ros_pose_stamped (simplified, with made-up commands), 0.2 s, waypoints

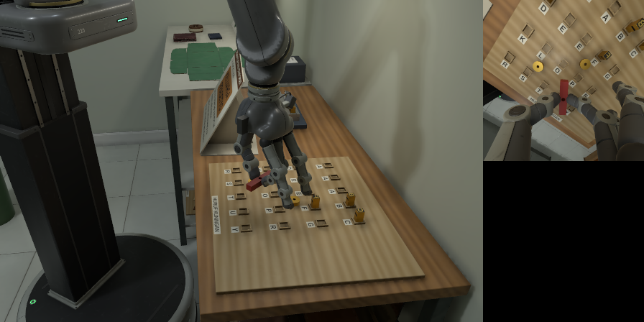R 570 7 916, 0 0 -100, 95 -30 0, 9, tips 0 -18 176, 30 97 175, 0 15 178, -30 98 176. Base. Camera 842 -622 1372, -38 76 -53, 89 45 0
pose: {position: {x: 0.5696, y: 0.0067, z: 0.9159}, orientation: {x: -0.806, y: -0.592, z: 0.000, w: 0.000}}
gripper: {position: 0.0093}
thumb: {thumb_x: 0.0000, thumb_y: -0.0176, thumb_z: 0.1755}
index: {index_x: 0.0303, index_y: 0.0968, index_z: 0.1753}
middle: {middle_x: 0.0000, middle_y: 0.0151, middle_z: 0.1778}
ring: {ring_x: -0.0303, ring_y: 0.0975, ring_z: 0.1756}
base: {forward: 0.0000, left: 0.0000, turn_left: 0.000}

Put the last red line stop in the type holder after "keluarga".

pose: {position: {x: 0.5420, y: 0.1049, z: 0.9159}, orientation: {x: -0.782, y: -0.623, z: 0.001, w: 0.002}}
gripper: {position: 0.0000}
thumb: {thumb_x: 0.0000, thumb_y: -0.0064, thumb_z: 0.1715}
index: {index_x: 0.0303, index_y: 0.0956, index_z: 0.1759}
middle: {middle_x: 0.0000, middle_y: -0.0015, middle_z: 0.1710}
ring: {ring_x: -0.0303, ring_y: 0.0974, ring_z: 0.1757}
base: {forward: 0.0001, left: 0.0000, turn_left: 0.000}
